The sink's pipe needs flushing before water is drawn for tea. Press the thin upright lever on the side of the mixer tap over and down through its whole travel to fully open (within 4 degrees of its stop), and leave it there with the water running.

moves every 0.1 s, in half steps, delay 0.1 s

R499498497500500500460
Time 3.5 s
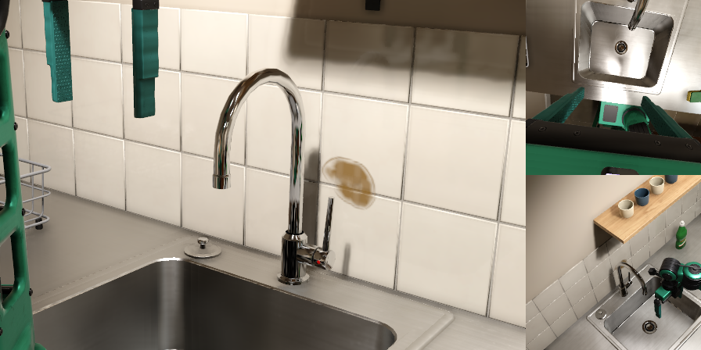C516 R453546471500600500580500440128e441494368

R513500500502500501460
R533508505506498501460
R554514509511498501500
R568516512513498502500
R574516513514498503460
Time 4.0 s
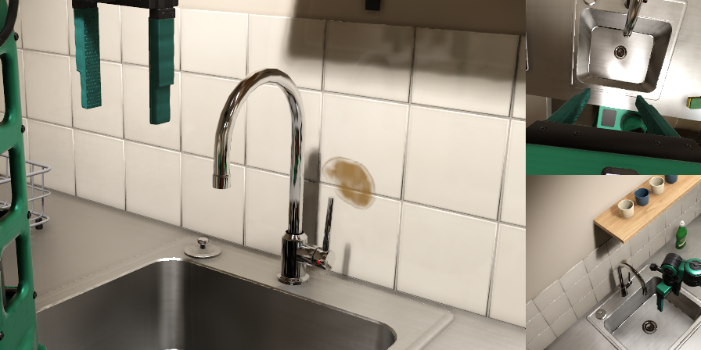C516 R464549473498600506581505441088e445494367

R582520514517498502460
R589522514517498502460
R597528517518496504460
R599530521521496504479
R587528519519498503500e523500538
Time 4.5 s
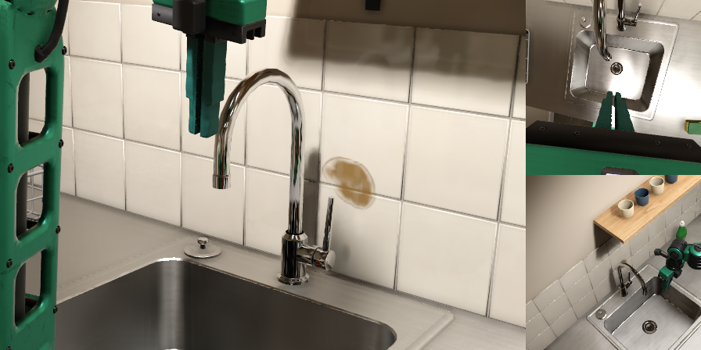C516 R485555478495598519582515445000e453495365

R563520513514498503500
R539514506510498503500
R534514504508498502500
R532514503508498502500
R531512500508500502500e521502533
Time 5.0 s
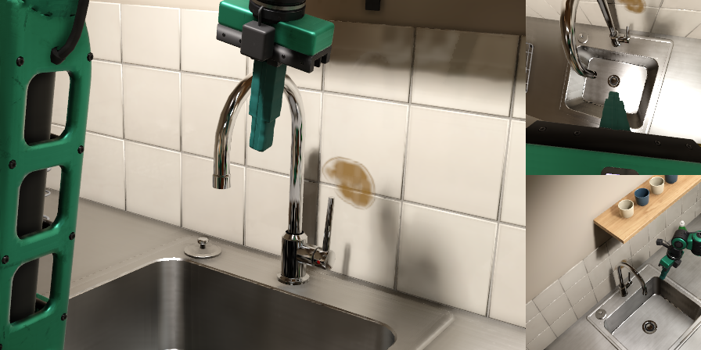C516 R501560483492596528583522449000e458495369

R527510500509500500500e529504521
R526510502509500500500e538506514
R529510505509500500500e546508512
R529510505507500499500e554510509
R531510509509498500500e563512507
